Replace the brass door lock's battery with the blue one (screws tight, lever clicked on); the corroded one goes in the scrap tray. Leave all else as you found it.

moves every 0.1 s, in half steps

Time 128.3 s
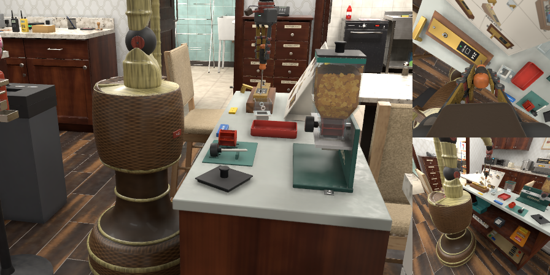C519 R555560687500600500556500417030e460446692

R492500501500386498500
R496500500500386500500
R494500503498384500500
R492500503498384498500
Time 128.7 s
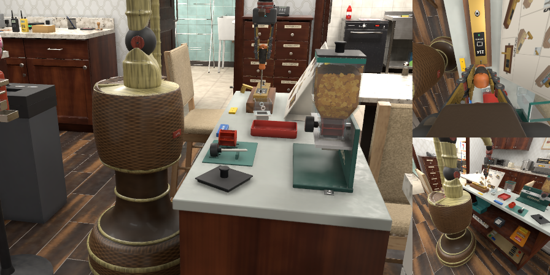C519 R555560687499600500599501489030e459446692

R492500499500384498500
R492500497500384498500
R492500497500384498500
R492500499498392498500
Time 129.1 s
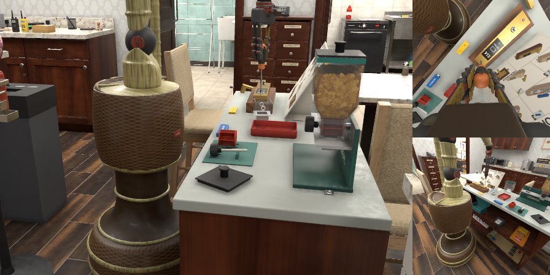C519 R553560687500600501573500569030e458445692

R494500501498432498500
R498500498500474500500
hold
hold
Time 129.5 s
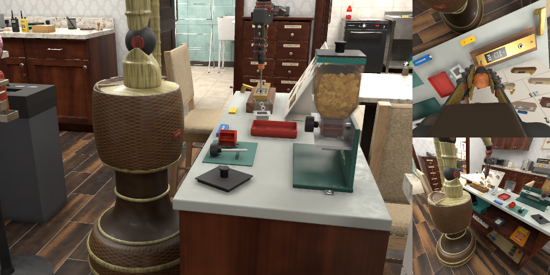C519 R553560687499600500549500587030e458445692

R496490500
R496480500
R496468499
R496466499
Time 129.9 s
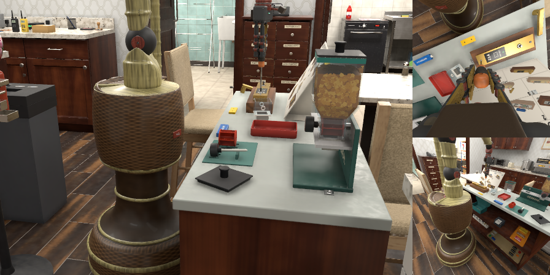C519 R553557687500600500549500587030e456445692

R498466500
R496464497500504498500
R482460468501524490500
R466456438502548482500
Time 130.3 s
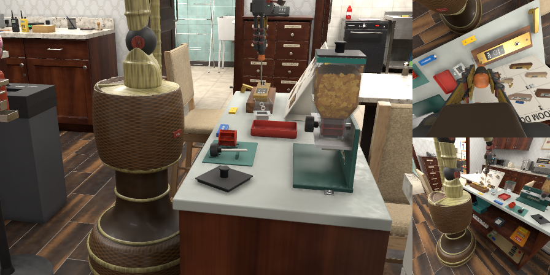C519 R552550684503600500555498583030e450443692

R450460409505568473500
R443470398504582469500
R449480398504586471500
R459484400505586475500
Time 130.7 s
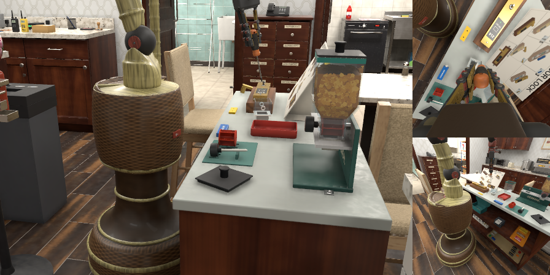C519 R541543663525597497589478539030e429441693

R465492398509584477500
R471496395511584478500
R475496392514584480500
R477496394514582480500
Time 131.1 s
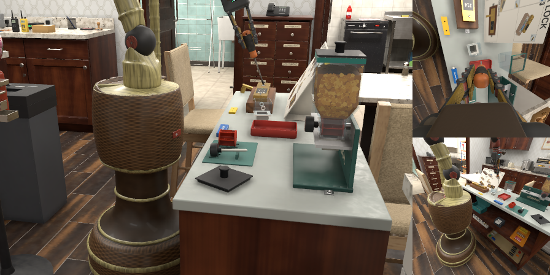C519 R535542640536593487590462477030e424441696

R482496391516580482500
R484498389518580482500
R488500389518580482500
R490500388518580482500
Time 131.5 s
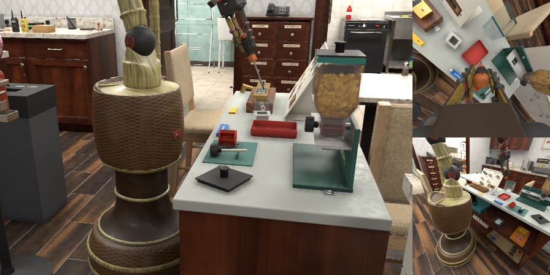C519 R532542616538590478554459426030e429441692

R490500388518580482500
R492500386518580482500
R494502386518578482500
R498504387516578482500
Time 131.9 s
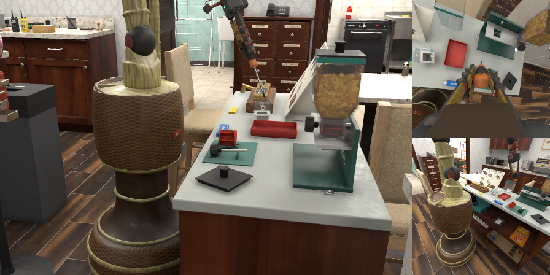C519 R531543592534589470496470405030e439442682

R502508389514576484500
R503514391512574484500
R505520391510574485500
R509522392508574487500
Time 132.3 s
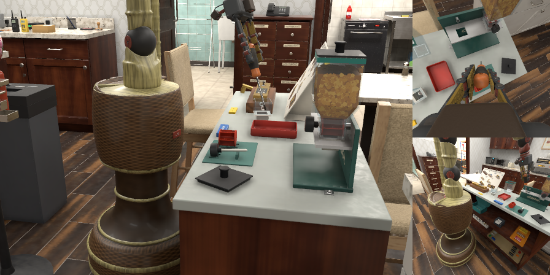C519 R532547567525589463442484420030e450446668

R511528394506572487500
R515534393505570489500
R515540391503568490500
R518544389503568492500
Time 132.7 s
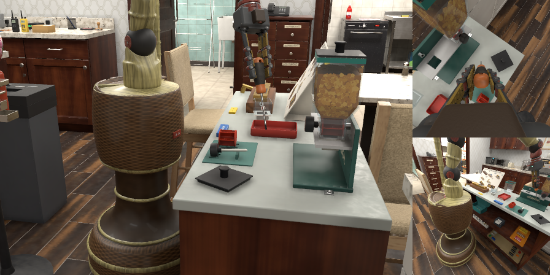C519 R535554543511590459408493461030e463456649

R519546393501566492500
R519544393501562494500
R515548409499552494500
R509552428499542494500
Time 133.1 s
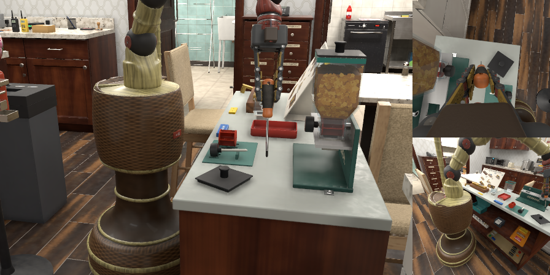C519 R538565520496592460400498506030e477475629

R507556459498526496500
R504556483498512498500
R502548498
R500534504
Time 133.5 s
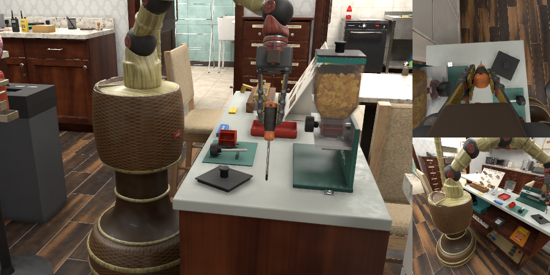C519 R539578514492591460402500519030e481485622

R500518504
hold
hold
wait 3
R500496504
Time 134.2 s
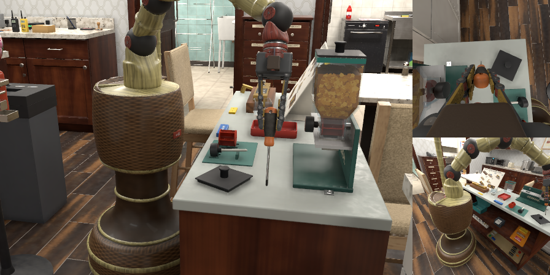C519 R539580514493591460402500519030e482486622

R501494508
hold
hold
hold
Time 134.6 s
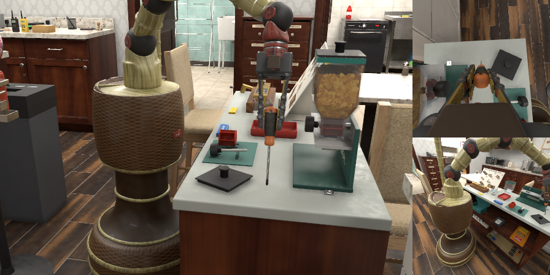C519 R540580515493591460402500519030e482486622

R501504512502500500500
R505512522506500499500
R511524537510500499500
R510534551514500496500
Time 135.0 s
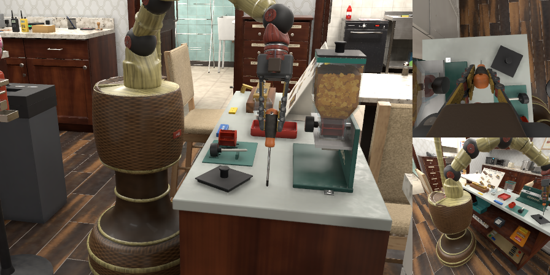C519 R541583518493593463402500519031e482486623

R509548555520500496500
R508556551524500495500
R512560547524500497500
R508558545524500495500
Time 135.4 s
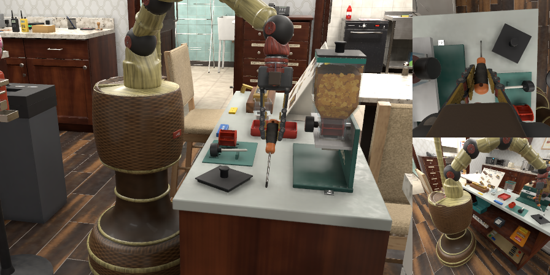C519 R543594529495597477402500519031e484488622

R507560539526500495500
R502560534525500493500
R503562526524500495500
R502556520520500496500
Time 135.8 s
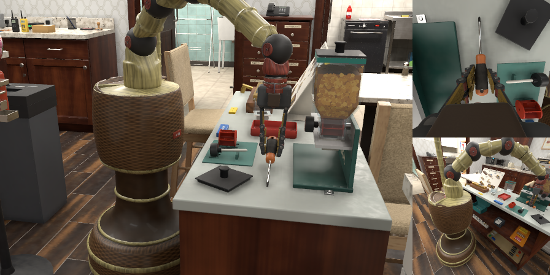C519 R545608536499600494402500519031e485496617

R500538514512500497500
R499522508506500497500
R499506506
hold
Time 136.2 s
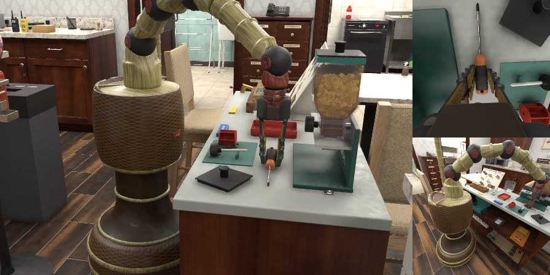C519 R545615538500600500402500519030e486500615

hold
hold
R498496502502500500515
hold
hold
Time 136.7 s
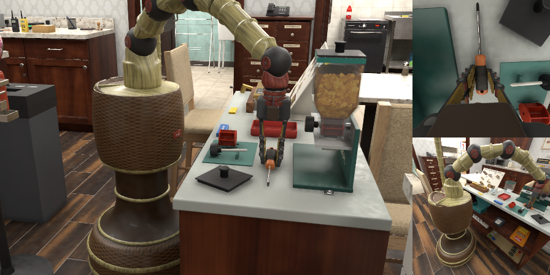C519 R545615538500600500402500519030e486501615

hold
hold
hold
R500496502
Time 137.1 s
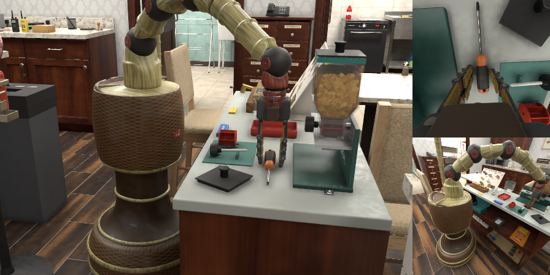C519 R545615538500600501402500519046e486501614

hold
hold
hold
R499482504
R499464504
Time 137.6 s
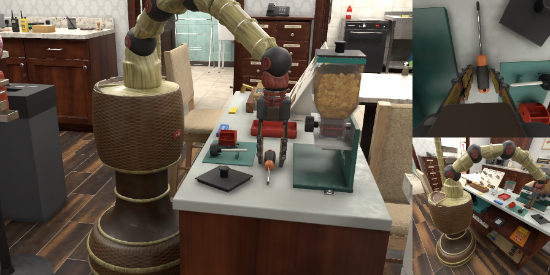C519 R545614538500600501402500519045e486500615

R496436502
R495414505
R489400509498498500500
R486400520496494499536
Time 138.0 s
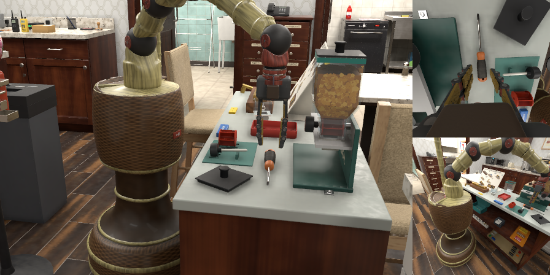C519 R544598538500600500402500518045e483491618

R493416543491480495500
R499436571485468494500
R505458592479458493500
R509470604477452491500
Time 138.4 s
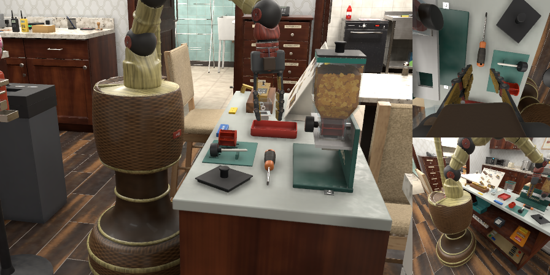C519 R543583552507599489400507496047e476472634

R510478612475446491500
R513480619475442491500
R514482625477440493500
R514484625479438495500
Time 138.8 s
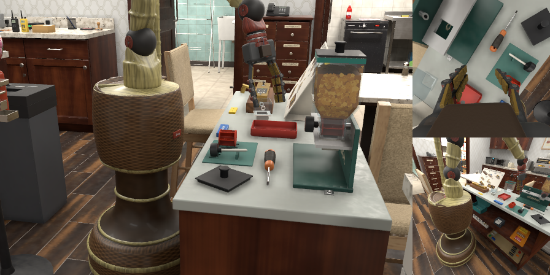C519 R546579577522595476412508453078e466458656

R514488625482436498500
R512490626484436502500
R514492625487436506500
R514494625487436508500
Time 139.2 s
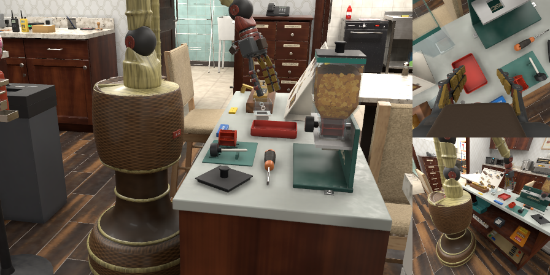C519 R549578605533591476445498417081e457451672

R514496625489436509500
R512498626489434511500
R512498626491434511500
R513500623493434511500
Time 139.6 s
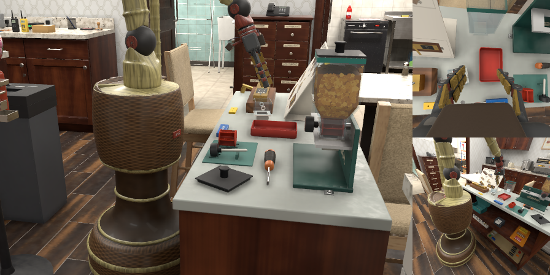C519 R551578633536592483492485401081e452449681

R513502621497434510500
R513502619499434510500
R511504618501432508500
R511506618505432507500
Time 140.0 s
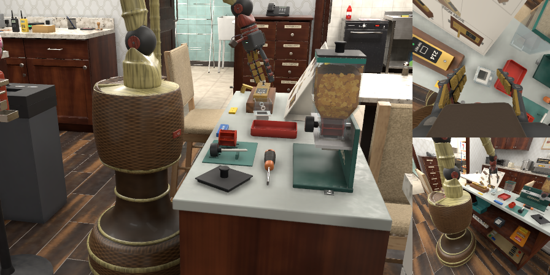C519 R554579660534594497541483411081e451448686

R510508616509434509500
R512510613511434509500
R512512613515432508500
R510512612517432508500
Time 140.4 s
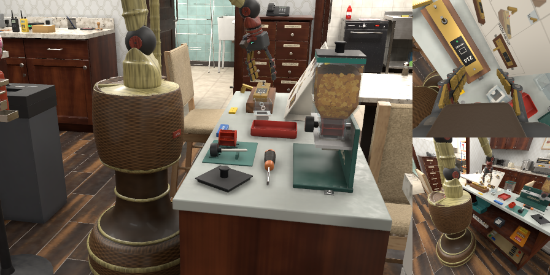C519 R556582685523596517581491441081e458451688

R509512606515436508500
R508516600515442506500
R507518574513458504500
R505520540508480503500
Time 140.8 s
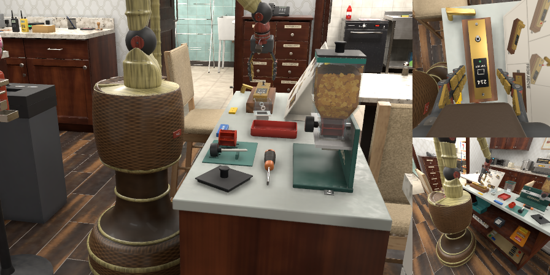C519 R558586705508595532598499479081e469455690

R502512514
R498502502
hold
hold
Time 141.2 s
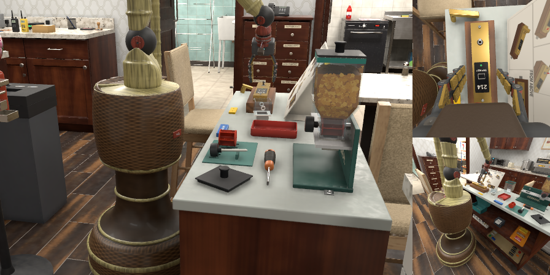C519 R558588707506594534598500481081e472457690

hold
hold
hold
R498496496
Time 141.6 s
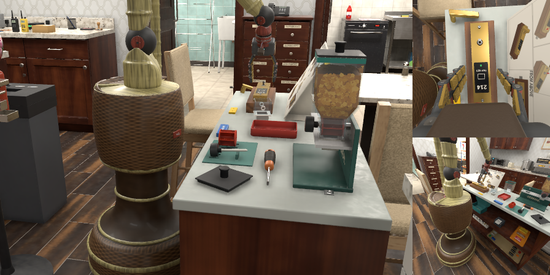C519 R558588707506594534598500481081e472457690

hold
hold
hold
R499510504
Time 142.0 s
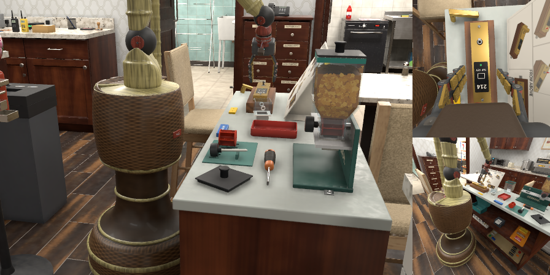C519 R558588707506594534598500481081e472457690

R499526510
R500542514
R500548516
R500542514
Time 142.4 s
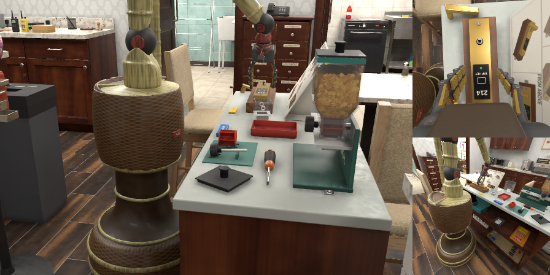C519 R559597710506594534598501481081e477460690

R499528512500500498500
R499512506
hold
hold
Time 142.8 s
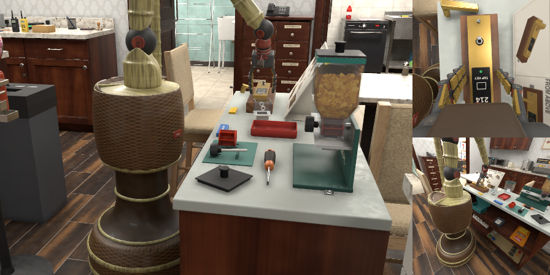C519 R559602712506594534598500481081e479462691

R498496498500500500460
R498498498500500500460
R498498498500500500460
hold
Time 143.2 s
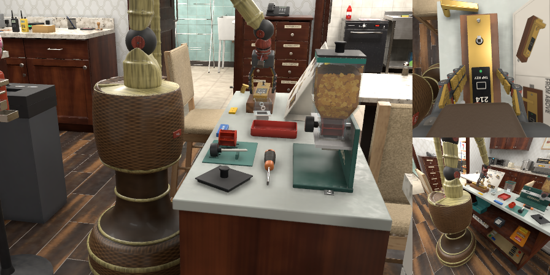C519 R559602711506594534598500481078e479462691

hold
R498496500500500500460
R498496500500500500460
R498496500500500498460
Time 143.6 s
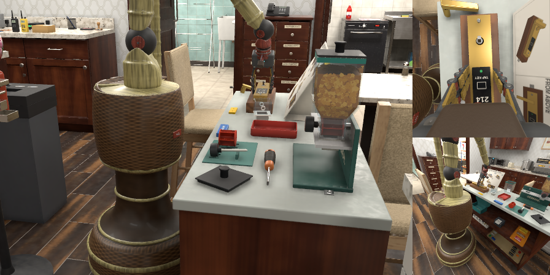C519 R559602712506594534598500481057e479462691

R498496500500500498490
R498496498500500500490
R498496498500500500490
hold
hold
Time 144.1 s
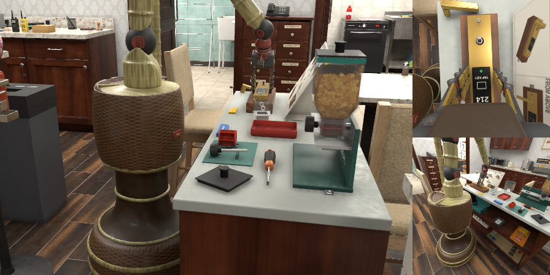C519 R559602712506594534598500481057e479462691

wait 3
R498492500
R498488500
R498486498
R498486498
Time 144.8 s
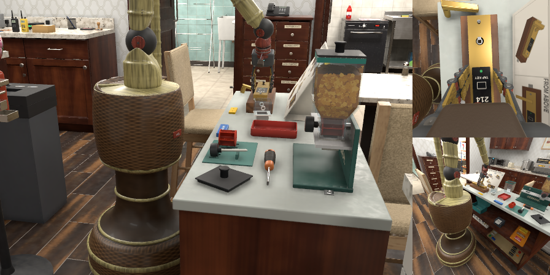C519 R559601712507594533598500481057e478462691

hold
hold
hold
R498482498
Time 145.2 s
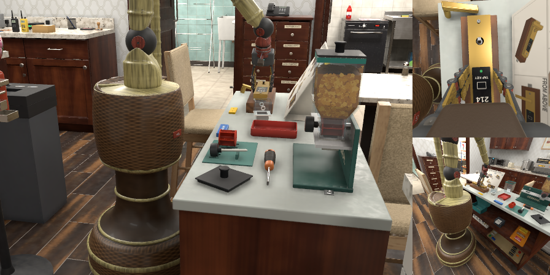C519 R559600712506594533598500481057e478461691

R496468499
R496452500
R496442500
R494438501
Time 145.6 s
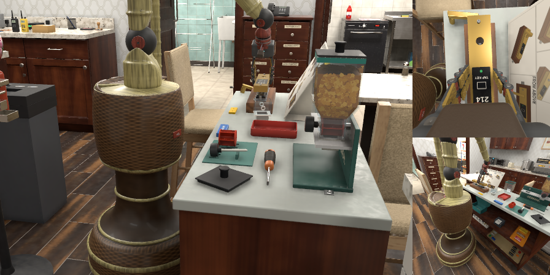C519 R559590712507594533598500481057e473458691

R488446503
R470464516
R451482526
R434496534
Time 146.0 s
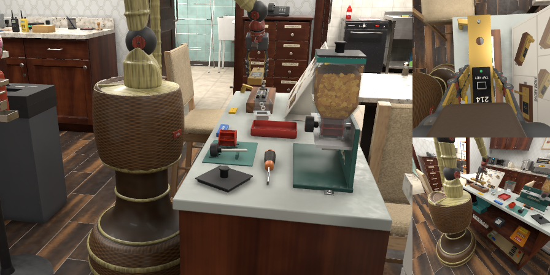C519 R551584716507594533598499481057e465453693

R426504539
R428510537
R436516534
R451528524
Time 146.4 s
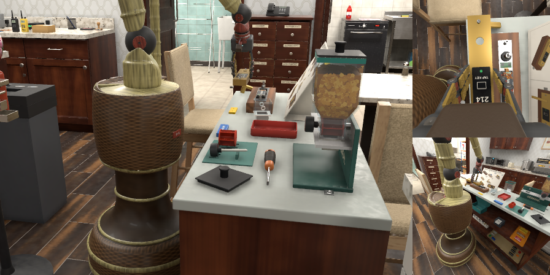C519 R537588724507594533598499481057e455451695

R466542516e515508506
R481554508e535516506
R492560501e547524504
R496562499
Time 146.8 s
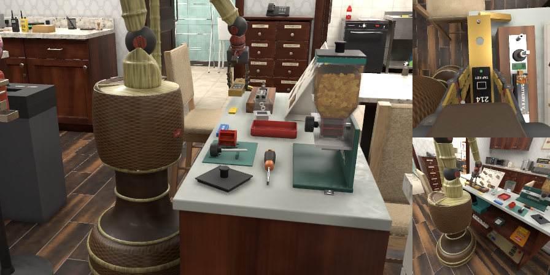C519 R533601725506594533598500481057e460454696

R498554498
R496542499
R496532499
R498522498
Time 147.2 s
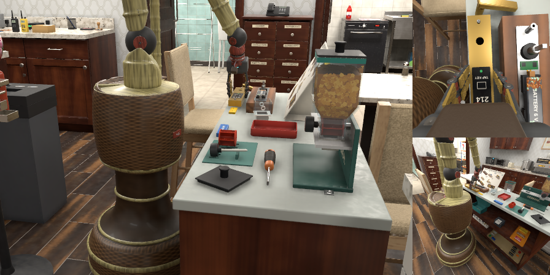C519 R533611726506594533598500481057e467460697

R498514498
R500504498
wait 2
R498496498
R498496500500500500500
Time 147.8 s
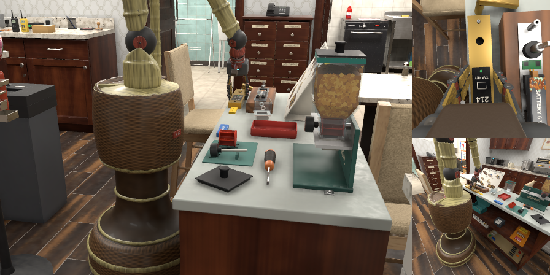C519 R533613725506594534598500481057e469461697

hold
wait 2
R498496498500500500513
hold
hold
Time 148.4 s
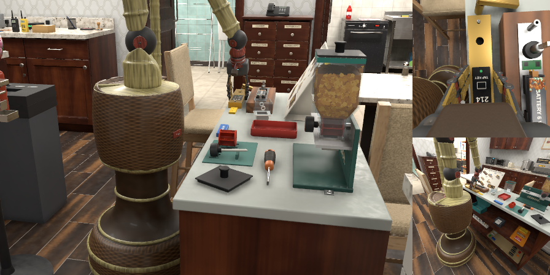C519 R533613725506594534598500481060e469461697

hold
hold
hold
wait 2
R498486500
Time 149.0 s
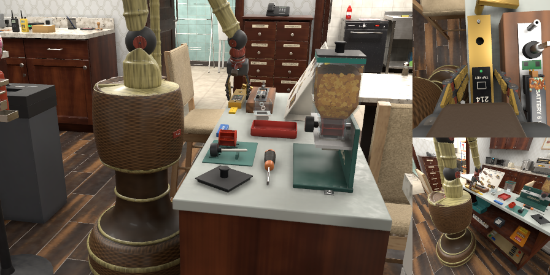C519 R533613725506594534598500481070e469461697

R496470500
R496444500
R496422499
R500412496
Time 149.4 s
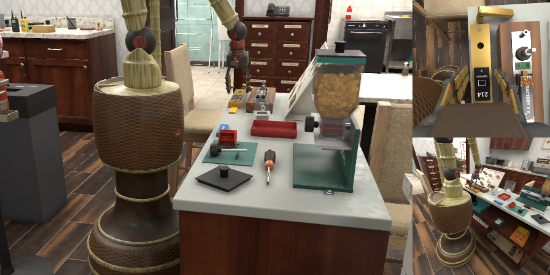C519 R533602725506594534598500481070e461456696

R505412493500500500484
R518428480
R532446464
R548470446
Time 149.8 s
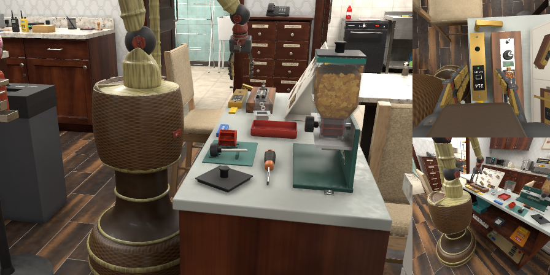C519 R537586721507594534598500481070e455451694

R560488430
R565496425
R564498428
R550510447
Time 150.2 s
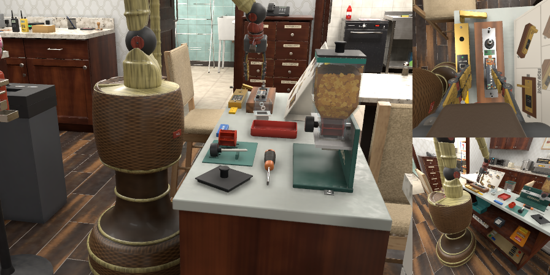C519 R552585706506594534598501481054e466454689

R535526470
R519540494
R509546511
R502544518
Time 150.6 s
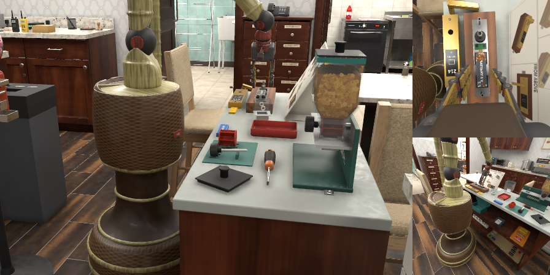C519 R557594703506594534598501481054e475458688

R500536514
R499528510500500498500
R499520506
R499508504
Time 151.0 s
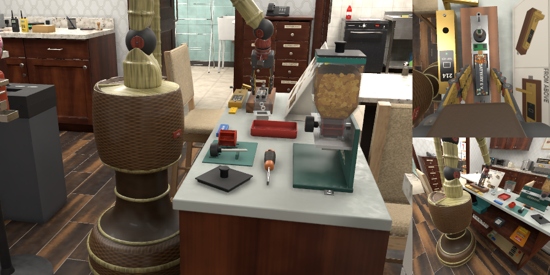C519 R558601706506594534598500481054e479462688

hold
hold
R496496499500500500460
R498496498500500500460
